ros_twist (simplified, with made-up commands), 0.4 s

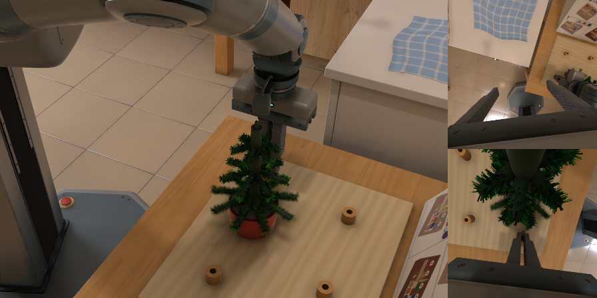R 513 -240 50, 0 0 -100, -92 40 0, 8. L 582 -36 330, 0 0 -100, 0 -100 0, 128. Base. Camera 482 -978 726, -5 75 -65, 100 6 0

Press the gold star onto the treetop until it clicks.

right_twist: {linear: {x: -0.001, y: -0.001, z: 0.207}, angular: {x: 0.00, y: 0.00, z: 0.00}}
right_gripper: {position: 0.000}
left_twist: {linear: {x: -0.001, y: 0.000, z: 0.001}, angular: {x: 0.00, y: 0.00, z: 0.00}}
left_gripper: {position: 0.128}
cmd_vel: {linear: {x: 0.000, y: 0.000}, angular: {z: 0.000}}
